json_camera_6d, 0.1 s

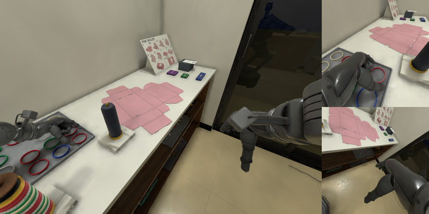R 193 101 345, 0 80 60, 0 -60 80, 96, tips 15 -12 123, 21 106 124, 4 106 125, -13 107 122, -28 104 102. L -363 118 554, 56 59 58, 19 59 -79, 51, tips 15 -1 125, 15 -92 125, 6 -43 74, -10 -40 66, -21 -39 60. Base. Camera 1265, 0 -80 -60
{"right": {"position": [0.193, 0.101, 0.345], "rotation": [-1.000, 0.001, -0.004, -0.004, -0.599, 0.801], "gripper": 0.096, "thumb": [0.015, -0.012, 0.123], "index": [0.021, 0.106, 0.124], "middle": [0.004, 0.106, 0.125], "ring": [-0.013, 0.107, 0.122], "little": [-0.028, 0.104, 0.102]}, "left": {"position": [-0.363, 0.118, 0.554], "rotation": [0.804, -0.552, -0.221, 0.189, 0.589, -0.786], "gripper": 0.051, "thumb": [0.015, -0.001, 0.125], "index": [0.015, -0.092, 0.125], "middle": [0.006, -0.043, 0.074], "ring": [-0.010, -0.040, 0.066], "little": [-0.021, -0.039, 0.060]}, "base": [0.000, 0.000, 0.000]}

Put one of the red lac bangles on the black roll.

{"right": {"position": [0.193, 0.101, 0.345], "rotation": [-1.000, 0.001, -0.004, -0.004, -0.600, 0.800], "gripper": 0.096, "thumb": [0.015, -0.012, 0.123], "index": [0.021, 0.106, 0.124], "middle": [0.004, 0.106, 0.125], "ring": [-0.013, 0.107, 0.122], "little": [-0.028, 0.104, 0.102]}, "left": {"position": [-0.364, 0.119, 0.555], "rotation": [0.805, -0.551, -0.219, 0.191, 0.592, -0.783], "gripper": 0.052, "thumb": [0.016, -0.001, 0.125], "index": [0.015, -0.092, 0.125], "middle": [0.006, -0.043, 0.074], "ring": [-0.010, -0.040, 0.066], "little": [-0.022, -0.039, 0.059]}, "base": [0.000, 0.000, 0.000]}
